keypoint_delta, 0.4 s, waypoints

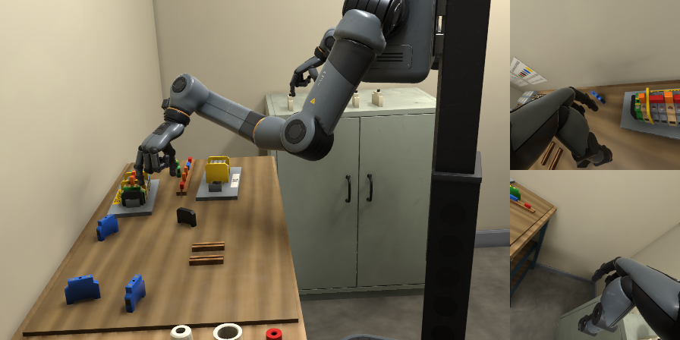R 167 374 1917, 0 100 1, -94 0 35, 47, tips 16 3 123, 27 89 125, 6 44 75, -13 40 67. L -258 430 1228, 0 100 -1, 68 0 73, 48, tips 17 -2 124, 27 -90 125, 6 -44 75, -13 -40 67. Base. Camera 546, -1 33 94, 100 5 0

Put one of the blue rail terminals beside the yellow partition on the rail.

R500500500496500501504500498t500500500i500500500m500500500r500500500 L395525393473500511525500491t500500500i500500500m500500500r500500500
